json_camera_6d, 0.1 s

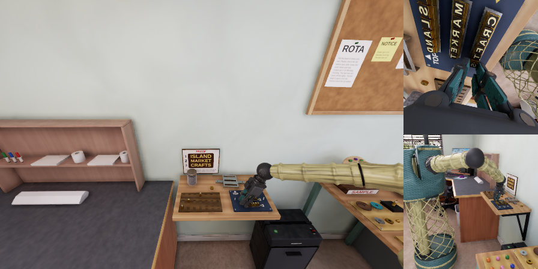R 247 387 786, -37 85 37, 2 40 -91, 17. Base. Camera 728, 0 -91 -41
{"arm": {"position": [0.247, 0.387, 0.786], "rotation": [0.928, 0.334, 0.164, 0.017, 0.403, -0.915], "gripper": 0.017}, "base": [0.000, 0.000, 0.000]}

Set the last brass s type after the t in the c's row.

{"arm": {"position": [0.247, 0.387, 0.786], "rotation": [0.928, 0.334, 0.164, 0.017, 0.404, -0.915], "gripper": 0.009}, "base": [0.000, 0.000, -0.001]}
